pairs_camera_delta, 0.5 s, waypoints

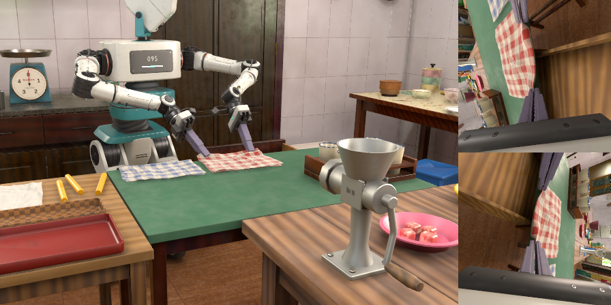R -87 7 1728, 60 73 -33, 27 -57 -78, 4. L 80 -10 1799, 29 85 -44, -28 52 81, 2. Base. Camera 1240, 1 -96 -26

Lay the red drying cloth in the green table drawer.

R: position x=-1 y=-66 z=-15 rotation rx=+6.9 ry=-0.4 rz=+3.2 grip=-4 | L: position x=-1 y=-67 z=-13 rotation rx=+5.5 ry=-0.6 rz=+2.5 grip=-2 | base forward=+0 left=+0 turn_left=+0.0
